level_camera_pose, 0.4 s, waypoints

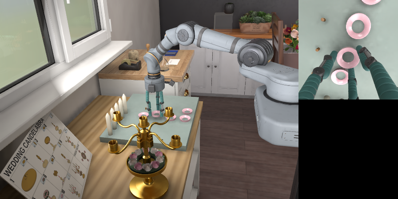R -6 683 1272, 0 100 0, 71 0 -71, 54. Camera 746, -3 43 90, 100 7 0
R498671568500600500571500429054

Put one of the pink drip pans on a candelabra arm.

R496650558501600499571499429045
